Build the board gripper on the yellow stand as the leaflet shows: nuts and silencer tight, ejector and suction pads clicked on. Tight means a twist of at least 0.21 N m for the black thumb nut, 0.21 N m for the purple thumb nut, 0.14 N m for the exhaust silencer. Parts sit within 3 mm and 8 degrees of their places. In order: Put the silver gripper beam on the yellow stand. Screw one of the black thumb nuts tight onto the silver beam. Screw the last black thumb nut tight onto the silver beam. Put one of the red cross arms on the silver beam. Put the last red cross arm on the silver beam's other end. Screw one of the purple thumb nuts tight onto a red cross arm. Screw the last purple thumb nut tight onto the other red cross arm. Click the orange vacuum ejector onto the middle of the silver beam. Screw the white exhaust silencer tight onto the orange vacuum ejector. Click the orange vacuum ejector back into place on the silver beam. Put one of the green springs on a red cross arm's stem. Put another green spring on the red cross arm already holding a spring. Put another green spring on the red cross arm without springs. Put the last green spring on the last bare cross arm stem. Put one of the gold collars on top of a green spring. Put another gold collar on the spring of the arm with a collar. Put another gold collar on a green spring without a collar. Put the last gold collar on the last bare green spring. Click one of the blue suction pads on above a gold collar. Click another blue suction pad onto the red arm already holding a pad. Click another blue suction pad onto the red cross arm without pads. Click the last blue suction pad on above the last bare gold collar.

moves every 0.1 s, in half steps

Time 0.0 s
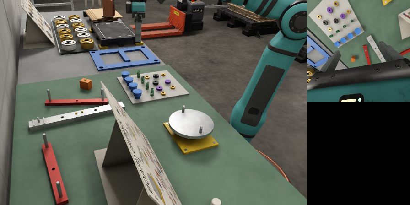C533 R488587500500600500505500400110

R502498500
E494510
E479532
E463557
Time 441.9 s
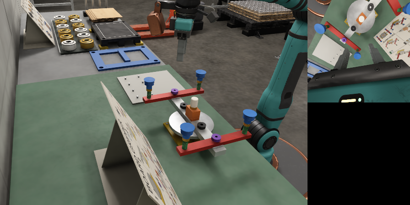C533 R528587451499600500477500403055

R612484435
R601486442
R578488455
R556492469
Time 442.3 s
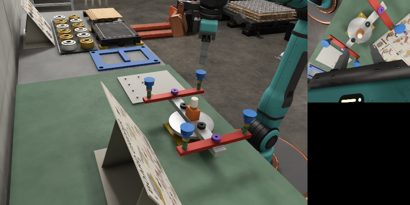C533 R543585442499600500477500403055

hold
R517498492
hold
hold
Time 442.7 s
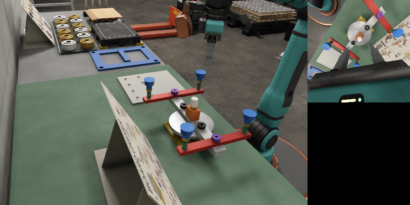C533 R546585441500600500477500403055

hold
hold
hold
hold
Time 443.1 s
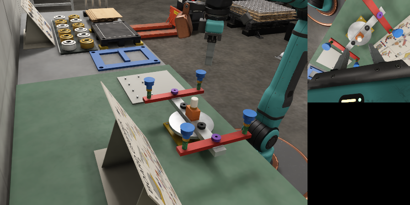C533 R546585441500600500477500403055

hold
hold
hold
hold
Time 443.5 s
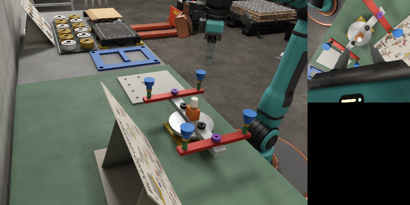C533 R546585441500600500477500403055

done
